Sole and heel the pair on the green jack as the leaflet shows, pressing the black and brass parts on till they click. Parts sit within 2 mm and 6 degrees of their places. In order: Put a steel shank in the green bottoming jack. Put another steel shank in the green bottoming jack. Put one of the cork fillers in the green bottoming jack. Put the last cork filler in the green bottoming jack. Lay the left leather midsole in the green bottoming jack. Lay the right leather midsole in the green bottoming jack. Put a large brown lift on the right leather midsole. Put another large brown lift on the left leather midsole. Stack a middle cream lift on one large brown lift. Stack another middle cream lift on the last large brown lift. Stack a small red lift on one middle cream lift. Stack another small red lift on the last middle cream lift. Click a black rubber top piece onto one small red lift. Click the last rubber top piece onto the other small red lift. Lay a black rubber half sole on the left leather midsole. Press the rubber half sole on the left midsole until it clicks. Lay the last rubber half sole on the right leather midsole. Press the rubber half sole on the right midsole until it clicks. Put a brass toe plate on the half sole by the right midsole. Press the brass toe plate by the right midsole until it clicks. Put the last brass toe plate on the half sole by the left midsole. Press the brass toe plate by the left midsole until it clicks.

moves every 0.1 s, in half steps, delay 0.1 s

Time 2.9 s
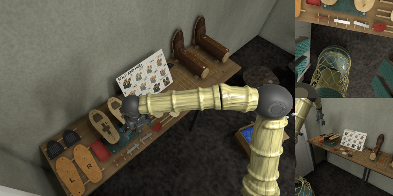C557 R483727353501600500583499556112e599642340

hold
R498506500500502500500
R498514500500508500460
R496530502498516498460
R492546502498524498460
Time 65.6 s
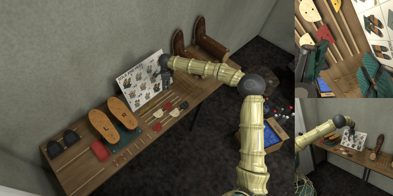C557 R533777461508600500506500600063e616690390

B520498420
B521498418
B521498419
B521498420
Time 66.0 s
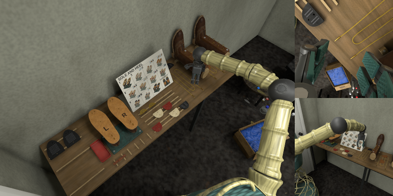C557 R586777471507600498530500595063e649690382

B520498422
B519498426
B518498430
B517499435
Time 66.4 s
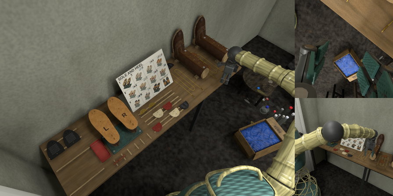C557 R643777468506600496553500585063e685690363

R496498498500500500500 B515499442
B513499448
R496498500 B511499456
B509499466
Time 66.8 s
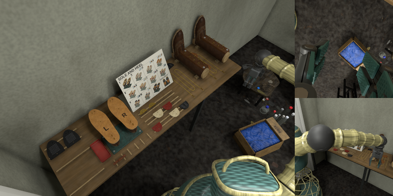C557 R676777459505600495566500575063e701690349

B507499475
B504499484
R494498500 B502499495
B503499507
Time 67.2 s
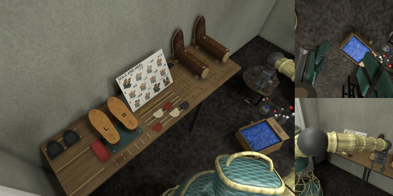C557 R687777455505600495570500572063e706690344

B509500521
R496502504 B516500536
R496504508 B521500550
R496502506 B526501562
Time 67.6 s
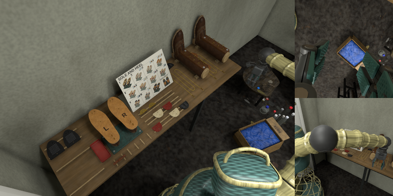C557 R669777472505600496563500578063e698690363

R494498502 B530502571
R492498502 B532502576
B533502578
R498498498500498500500 B533502578
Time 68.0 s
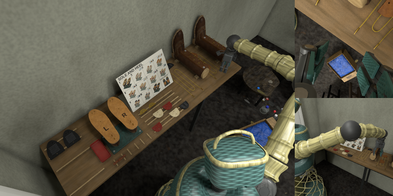C557 R622777502506600497545500589063e674690402

Re506506500 B532502575
R498500498 B529502568
B525502559
R502496496 B520501547
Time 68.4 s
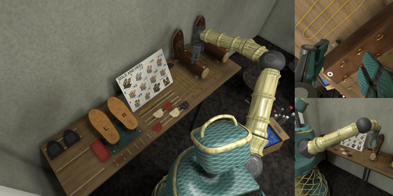C557 R574778521507600498526500597063e645691433

R504494496 B514501532
R506496496 B508501517
R506498496
R506498498
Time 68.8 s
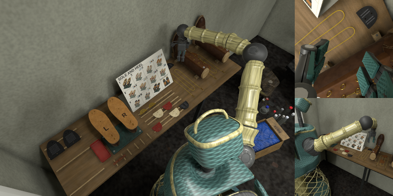C557 R559777525507600498520500598063e635690441

hold
R498500500500502500500
R498500500
hold
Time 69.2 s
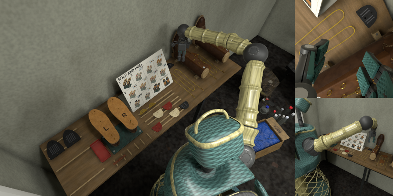C557 R560777525507600498521500598063e636690441

R500498498
hold
hold
R504498506500496500500 B500500500
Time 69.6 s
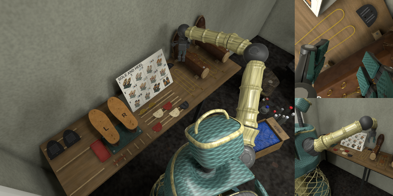C557 R560777525507600498521500598063e636690441

R513498513500490500500
R523498525500480498500
R529496535500472498500
R536494543500466498500
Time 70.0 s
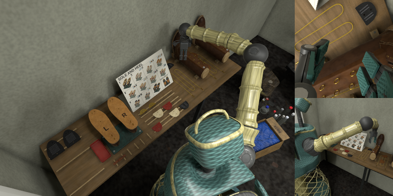C557 R565777530508600499507501600063e637693442

R540496544502464498500
R542496546502462498500e510524510
R540494548502462496500e508524508
R540496548502462496500
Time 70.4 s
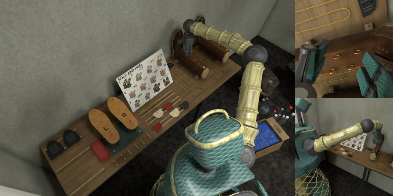C557 R573776539509600501483500599063e638696443

R540496546502462498500
R540500544502462498500
R538504544502464498500
R536516543502464496500
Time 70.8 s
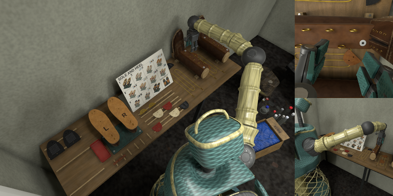C557 R582776550510599505453500588063e638702446

R534522541504462496500
R530530539504462498500e508534512
R528538537504462498500
R525546535504462498500
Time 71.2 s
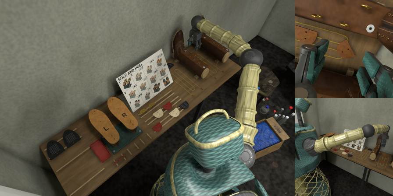C557 R589783559510599509430500571063e639709448

R523550533502462498500
R521552529502464498500
R519554529504464500500
R519558529504462500500
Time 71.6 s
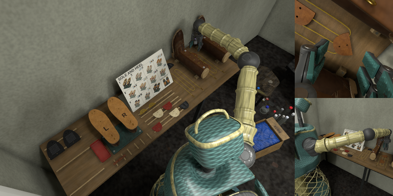C557 R594793565508599512415501552063e639715450

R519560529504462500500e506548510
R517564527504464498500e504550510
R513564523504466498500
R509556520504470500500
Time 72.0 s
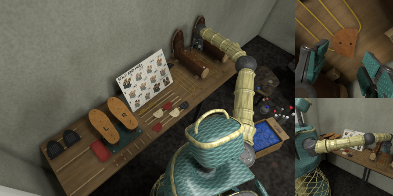C557 R598806571505599515404500526063e640725453

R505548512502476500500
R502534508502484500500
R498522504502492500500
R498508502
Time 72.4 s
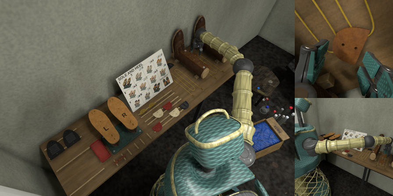C557 R599816574502599517401500511063e639732454

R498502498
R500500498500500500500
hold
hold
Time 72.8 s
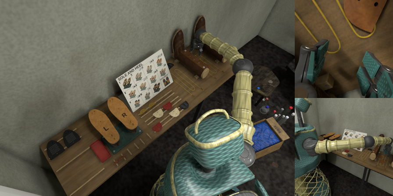C557 R599817574502598517401500510063e639733454

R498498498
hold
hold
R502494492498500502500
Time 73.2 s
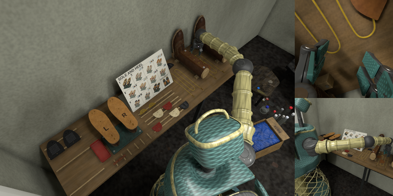C557 R599817574502598517401500510063e639733454

R503488482496500506460
R507478466495498512460
R510468448493498516460e573482475
R505468432489498520463e585484466
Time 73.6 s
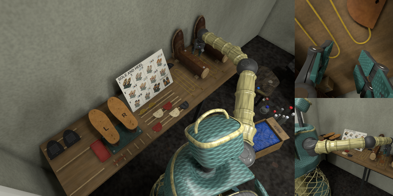C557 R600813567494599513401493510023e649730451

R495476422487498525500e585494466
R483494433487498525500
R474514453489498520500
R475524475491498514500
